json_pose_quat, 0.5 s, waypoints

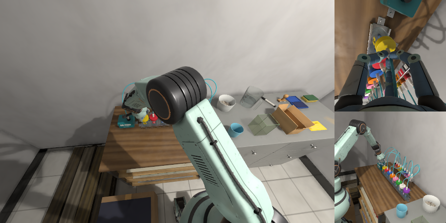R 553 313 934, 43 -7 -90, 88 -18 44, 5, tips 0 -14 147, 8 2 142, -9 2 142. Base. Head -6 50. Camera 46 201 1552, 64 -7 -77, -11 -99 0
{"arm": {"position": [0.553, 0.313, 0.934], "rotation": [0.168, 0.752, 0.620, 0.149], "gripper": 0.005, "thumb": [0.000, -0.014, 0.147], "index": [0.008, 0.002, 0.142], "middle": [-0.009, 0.002, 0.142]}, "base": [0.000, 0.000, 0.000], "head": [-0.105, 0.872]}

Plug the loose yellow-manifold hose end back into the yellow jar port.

{"arm": {"position": [0.552, 0.313, 0.914], "rotation": [0.168, 0.753, 0.620, 0.147], "gripper": 0.017, "thumb": [0.000, -0.015, 0.146], "index": [-0.016, -0.006, 0.125], "middle": [0.016, -0.006, 0.125]}}
